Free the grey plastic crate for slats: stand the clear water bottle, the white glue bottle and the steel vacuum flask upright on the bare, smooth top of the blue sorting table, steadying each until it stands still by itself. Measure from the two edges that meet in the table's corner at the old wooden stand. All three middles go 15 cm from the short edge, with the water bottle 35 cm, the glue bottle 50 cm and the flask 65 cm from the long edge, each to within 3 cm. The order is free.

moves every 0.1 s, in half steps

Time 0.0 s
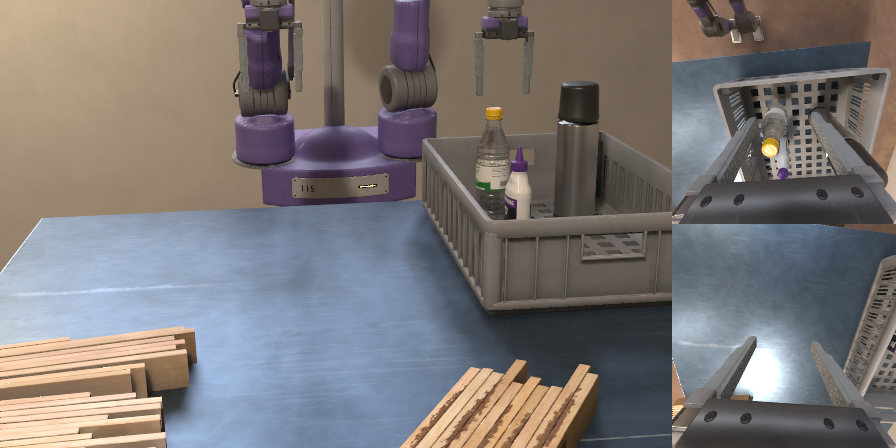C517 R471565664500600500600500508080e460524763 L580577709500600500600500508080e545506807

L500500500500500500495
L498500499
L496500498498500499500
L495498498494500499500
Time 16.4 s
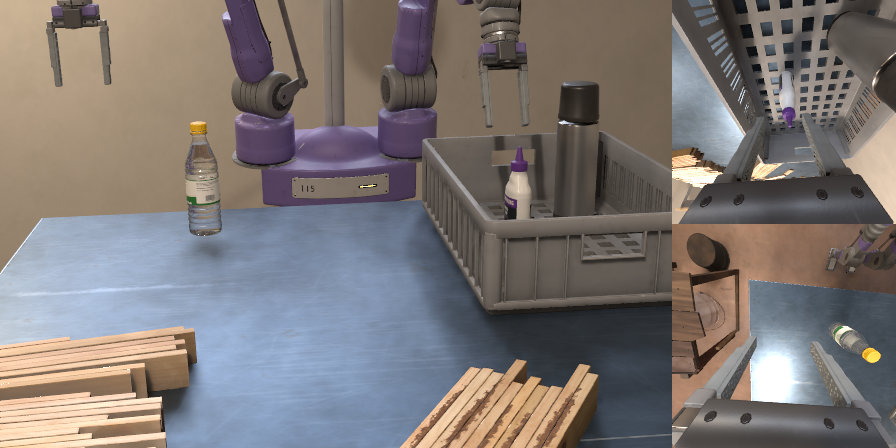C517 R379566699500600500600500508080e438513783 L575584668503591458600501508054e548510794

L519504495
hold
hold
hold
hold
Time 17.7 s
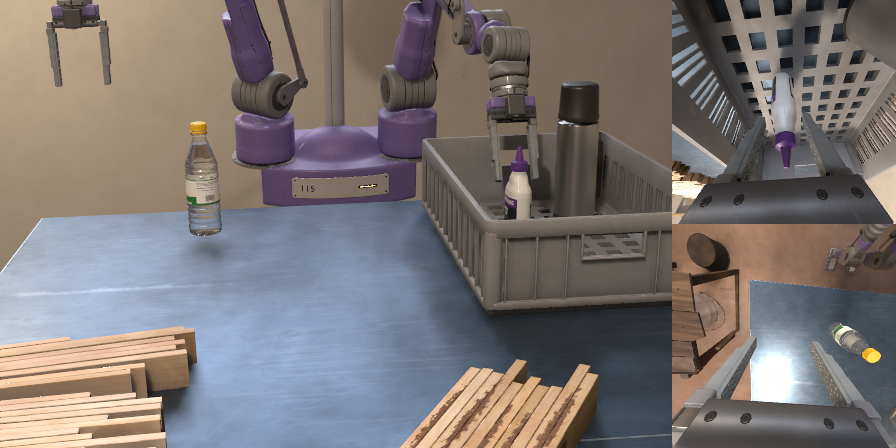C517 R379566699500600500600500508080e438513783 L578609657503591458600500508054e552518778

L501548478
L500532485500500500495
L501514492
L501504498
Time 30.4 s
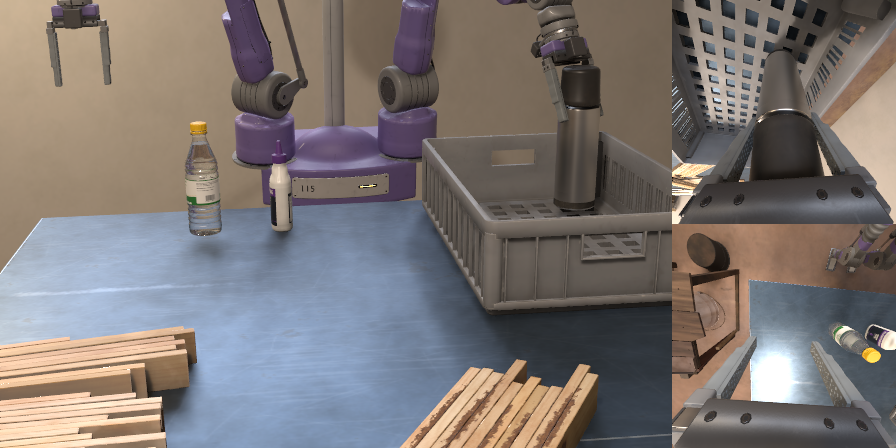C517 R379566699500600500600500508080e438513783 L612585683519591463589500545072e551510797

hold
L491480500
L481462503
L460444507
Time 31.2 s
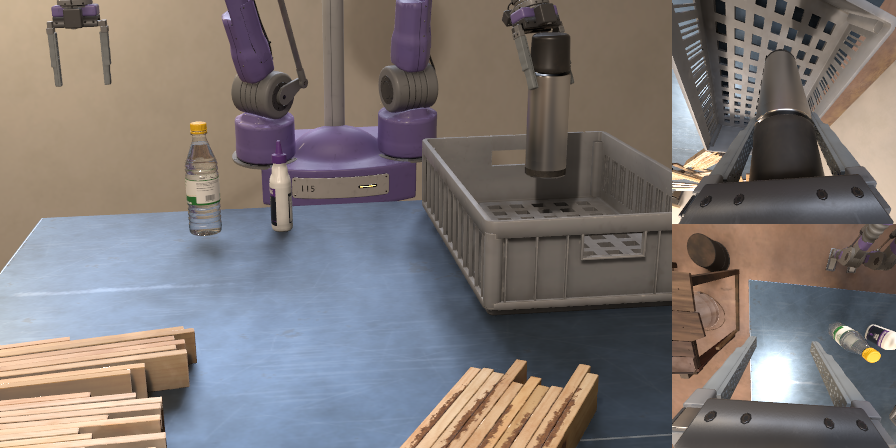C517 R379566699500600500600500508080e438513783 L598570685519591463589500545072e546507805

L400440513
L399446512
L396450513
L394456513
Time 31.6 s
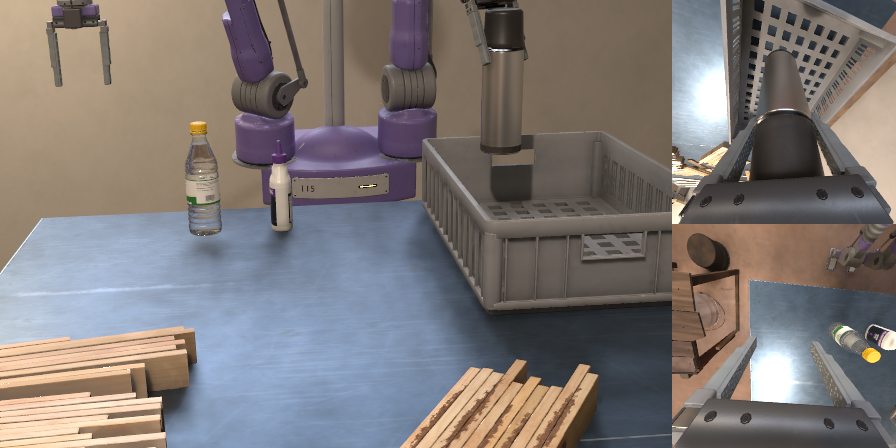C517 R379566699500600500600500508080e438513783 L574557688519591463589499545072e543505813

L393460514
L391468514
L390474513
L387484514
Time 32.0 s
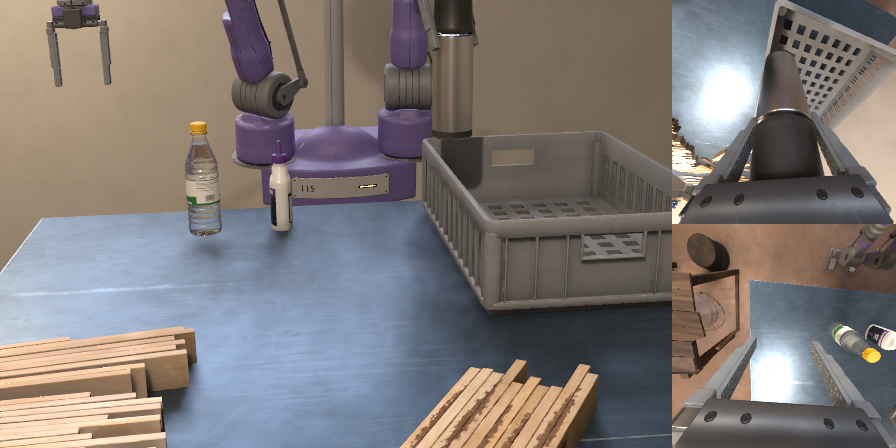C517 R379566699500600500600500508080e438513783 L551551691520591463589499545072e543505817

L387494514
L389510515
L394526513
L403544512
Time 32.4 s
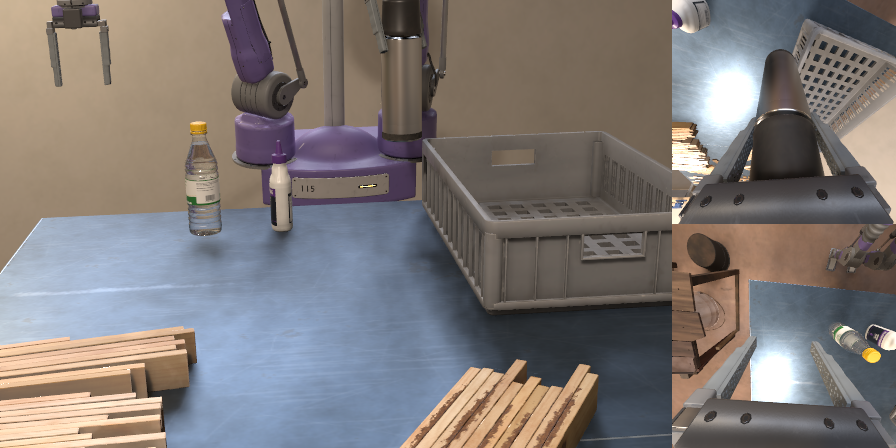C517 R379566699500600500600500508080e438513783 L528553694520591462589500545072e544505816

L412562512
L428578510
L444590508
L461598505
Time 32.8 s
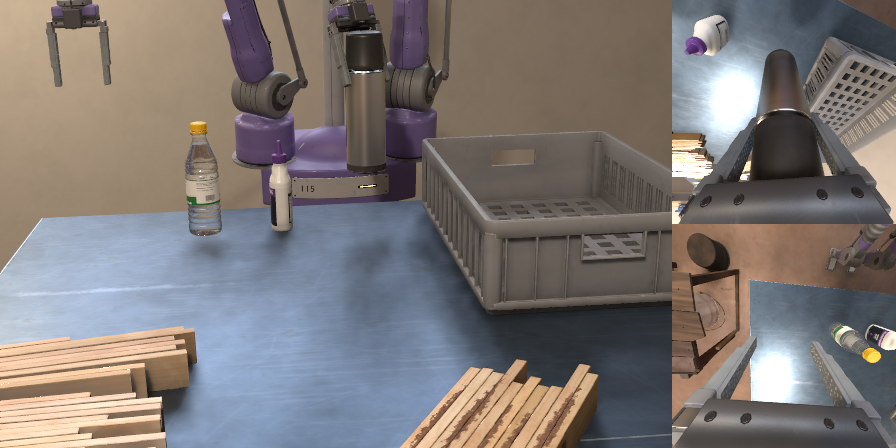C517 R379566699500600500600500508080e438513783 L512570695519591462589500545072e544505813

L474598504
L485584504
L494568504
L497544503
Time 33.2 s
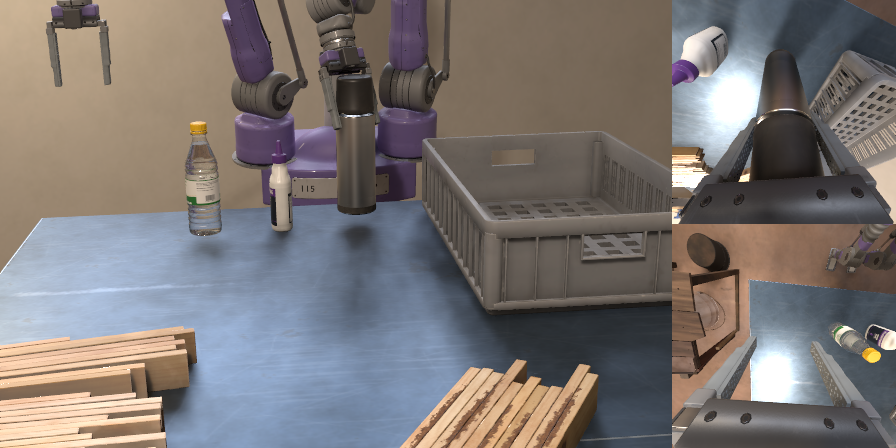C517 R379566699500600500600500508080e438513783 L508590696519591462589500545072e542506809

L499526502
L499514502
L499512502
L499504502
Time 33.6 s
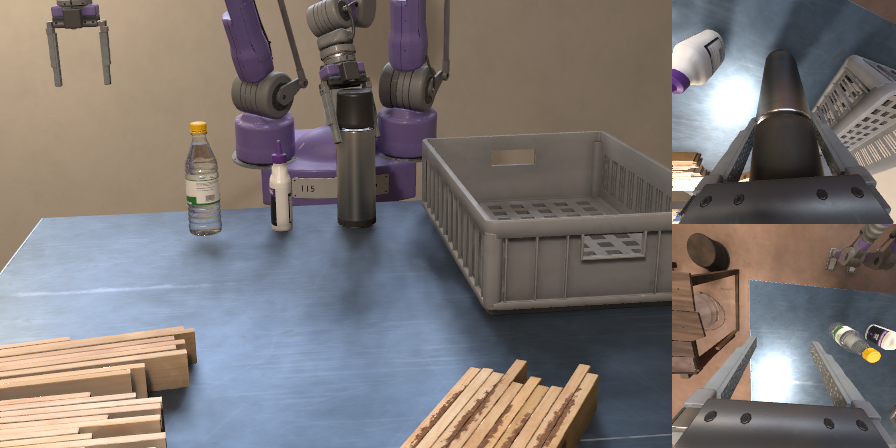C517 R379566699500600500600500508080e438513783 L508595696519591463589500545072e541506807

hold
hold
L499496502500500500500
hold
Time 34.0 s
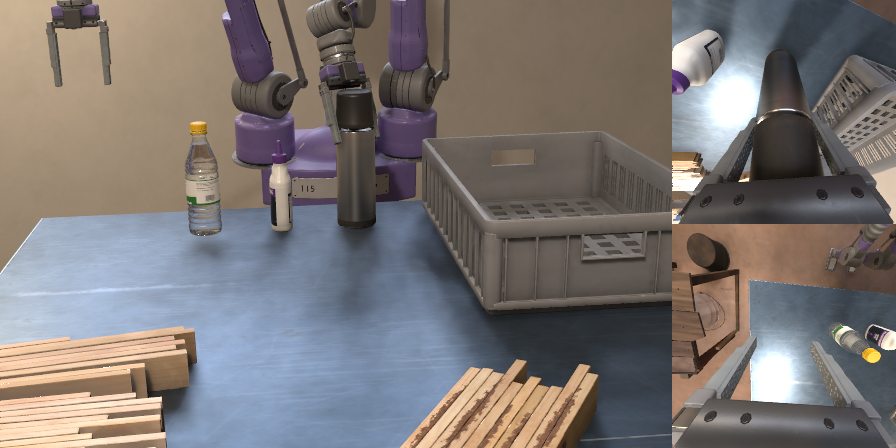C517 R379566699500600500600500508080e438513783 L508595696519591462589500545072e541506807

hold
hold
hold
hold
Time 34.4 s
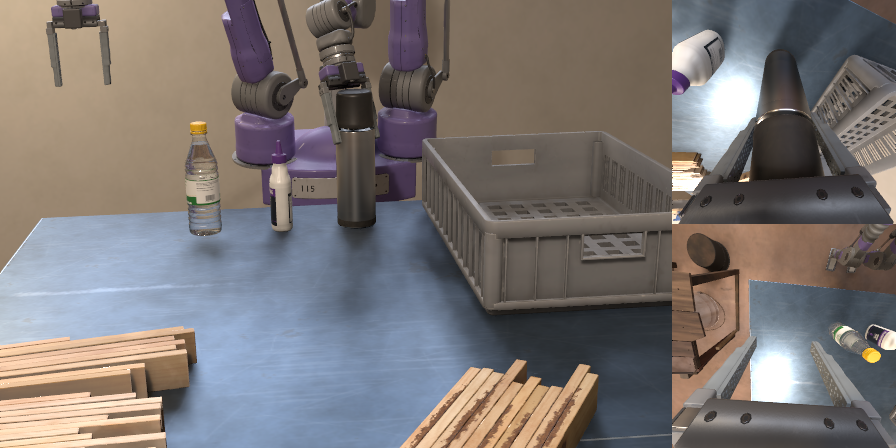C517 R379566699500600500600500508080e438513783 L508595696519591462589500545072e541506807

hold
hold
L499496502500500500510
L500500500
hold
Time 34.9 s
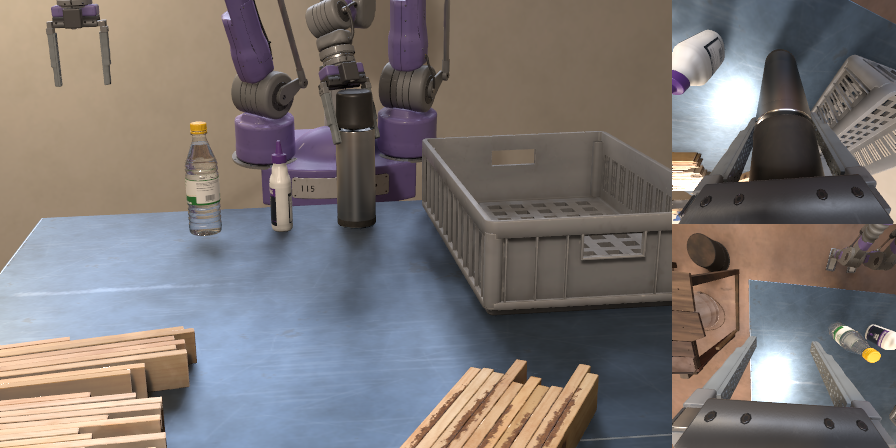C517 R379566699500600500600500508080e438513783 L508595696519591462589500545074e541506807

hold
hold
hold
hold
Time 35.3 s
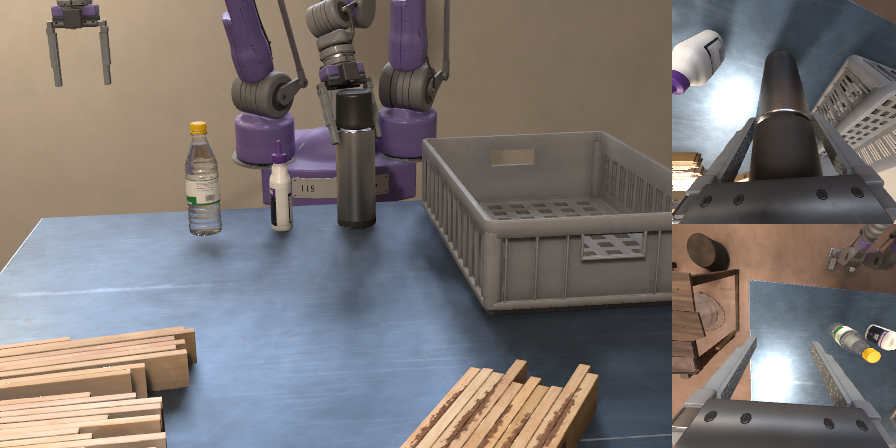C517 R379566699500600500600500508080e438513783 L508595696519591462589500545080e541506807

hold
L498488505
L494474513
L492462518
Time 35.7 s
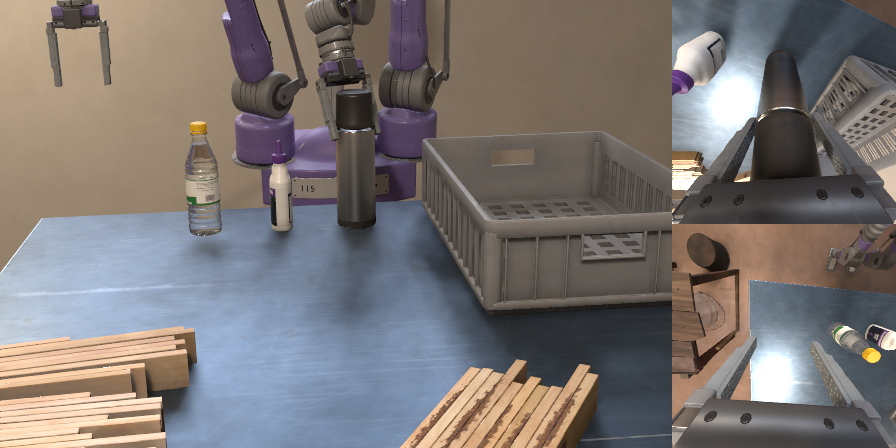C517 R379566699500600500600500508080e438513783 L508593697519591462589500545080e542506809

L491454520
L487438525
L483424530
L482414536
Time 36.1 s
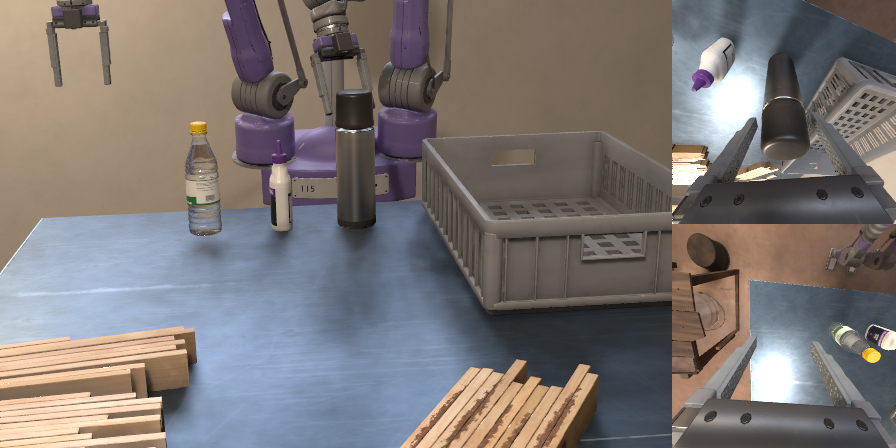C517 R379566699500600500600500508080e438513783 L505582702519591462589500545080e545505815

L481408540
L481412538
L484422532
L488442523
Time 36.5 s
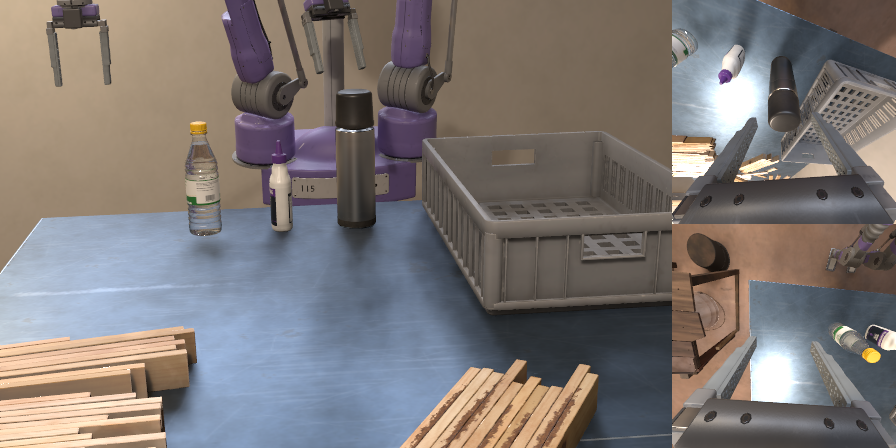C517 R379566699500600500600500508080e438513783 L501561711519591462589500545080e548505819

L492462514
L497482507
hold
hold
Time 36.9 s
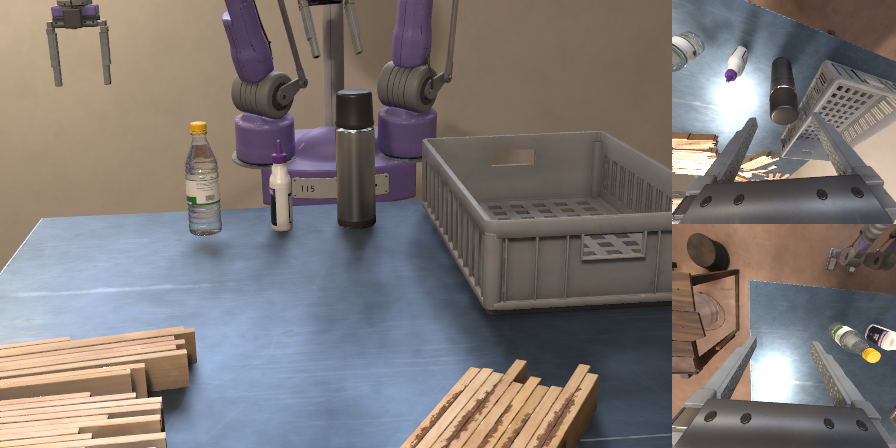C517 R379566699500600500600500508080e438513783 L500556713519591462589500545080e549505820

hold
hold
hold
hold
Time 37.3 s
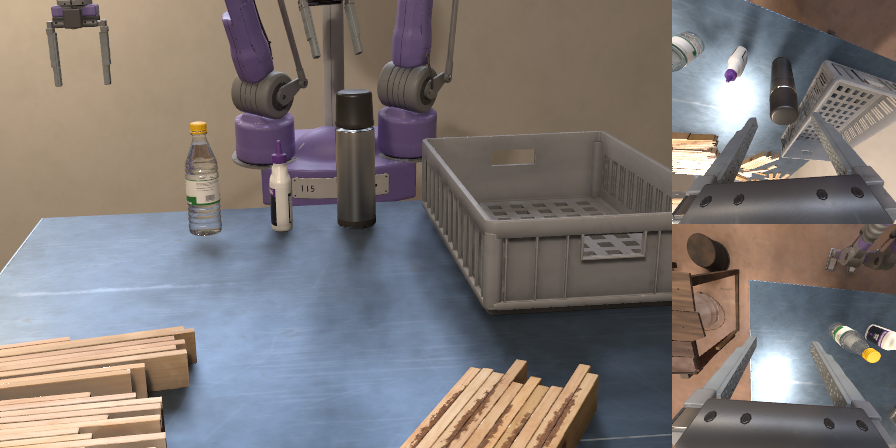C517 R379566699500600500600500508080e438513783 L500556713519591462589500545080e549505820

hold
hold
hold
hold
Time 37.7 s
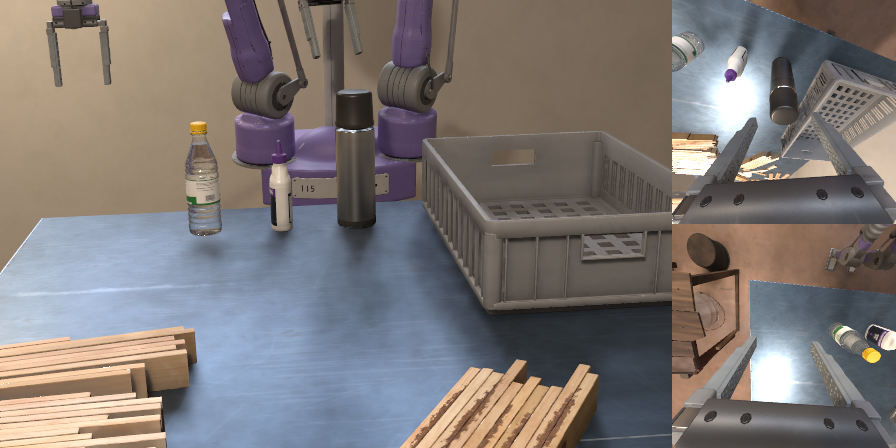C517 R379566699500600500600500508080e438513783 L500556713519591462589500545080e549505820

done
